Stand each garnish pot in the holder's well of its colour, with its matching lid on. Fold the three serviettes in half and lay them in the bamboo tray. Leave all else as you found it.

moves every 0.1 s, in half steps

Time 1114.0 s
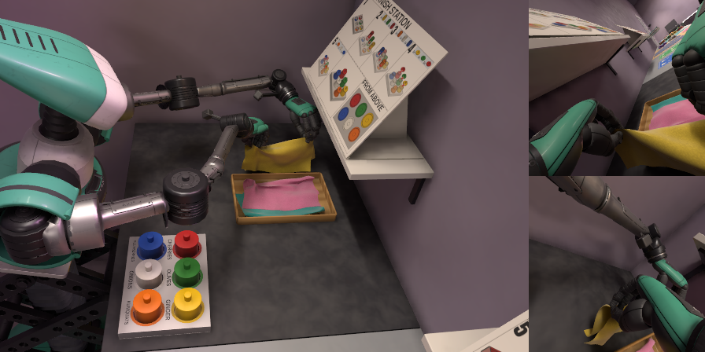C539 R507701533511597521543476587000t516547621i522557625m504558624r487554622l473556609e472657419 L552695537532585458449553568000t514455622i521444626m504444624r487448622l473446609e452666541

R501504491 L501500491
R501508482 L502502480500498500500
R502510478 L504502474
R500508477 L504500474502498501500
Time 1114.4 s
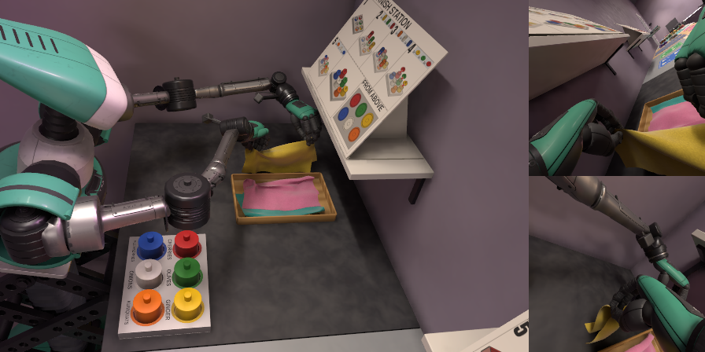C539 R508702529511597522543476587000t516547621i522557625m504558624r487554622l473556609e474657416 L552696533532585458449553568000t514455622i521444626m504444624r487448621l473446609e449669544

R502508473 L504500474e487506511
R503508472 L502502473502498501500e487506513
R503508472 L501502471e488508512
R502506469 L503504467
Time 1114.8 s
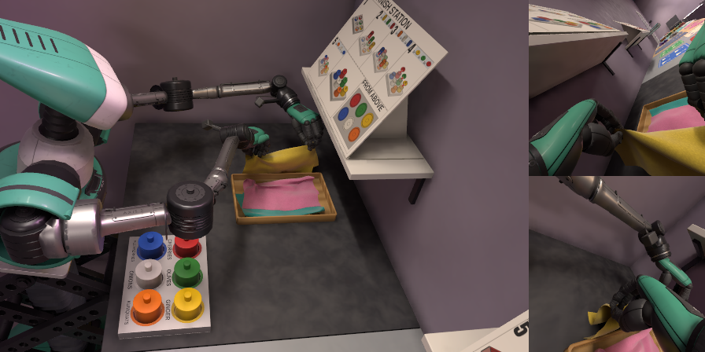C539 R508704523511597522543476587000t516547621i522557625m504558624r487554622l473556609e476658410 L553697527531586459448551568000t514455622i521444626m504444624r487448622l473446609e447670546

R504506465 L504502465502498501500
R506506464 L506502464
R504504463 L504502463502498501500
R504504463 L505502461
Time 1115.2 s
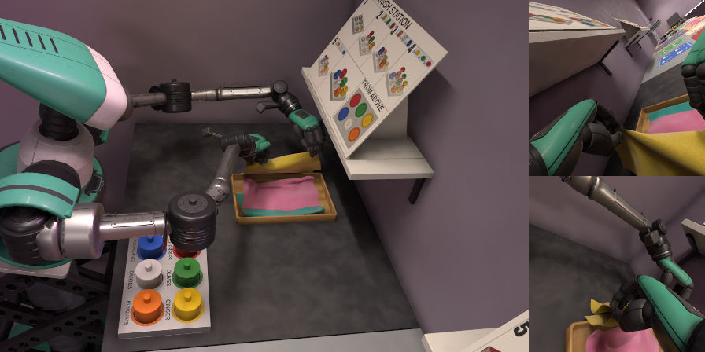C539 R509705516511597522543476587000t516547621i522557625m504558624r487554622l473556609e478658402 L554697519531587461446550568000t514455622i521444626m504444624r487448622l473446609e446672547

R504504463 L504502463502500501500
R506504464 L506502464502500501500
R504504465 L504502465502498501500
R503504467 L504502465502498501500
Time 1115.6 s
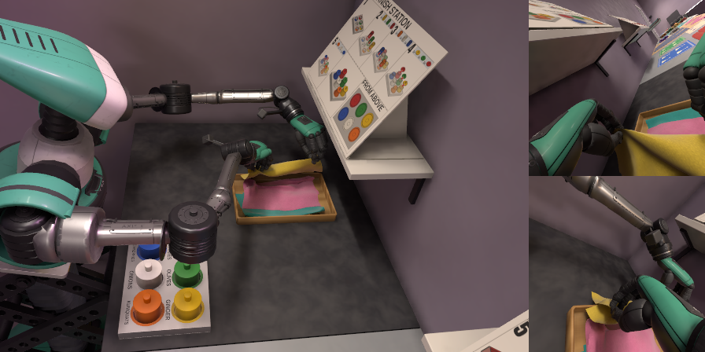C539 R510706508511597522543476587000t516547621i522557625m504558624r487554622l473556609e479658395 L555698512530587462445549568000t514455622i521444626m504444624r487448622l473446609e446673546

R502504466 L503500467503498502500
R503504467 L503500467
R504504465 L505500468
R503502467 L502502469502500501500e504494498
